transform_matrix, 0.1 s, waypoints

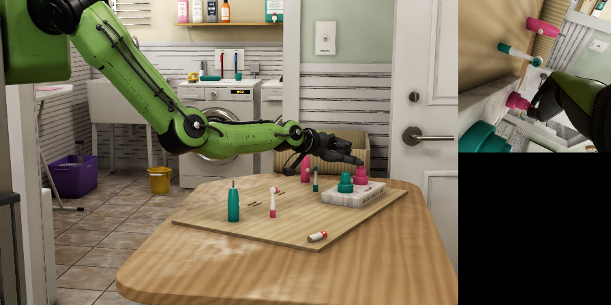R 701 -451 954, 55 -78 -32, 81 58 -3, 3, tips 16 33 125, 16 58 126, 6 44 66, -10 41 59. Base. Camera -711 -1299 1292, 72 66 -19, 67 -74 -1
matrix: -0.206 0.812 0.545 0.701 0.240 0.582 -0.777 -0.451 -0.949 -0.029 -0.315 0.954; gripper: 0.003; thumb: 0.016 0.033 0.125; index: 0.016 0.058 0.126; middle: 0.006 0.044 0.066; ring: -0.010 0.041 0.059
base: 0.000 0.000 0.000

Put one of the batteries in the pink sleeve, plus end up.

matrix: -0.202 0.819 0.537 0.701 0.237 0.573 -0.784 -0.451 -0.950 -0.031 -0.310 0.954; gripper: 0.010; thumb: 0.016 0.027 0.125; index: 0.015 0.065 0.126; middle: 0.006 0.044 0.067; ring: -0.010 0.041 0.060
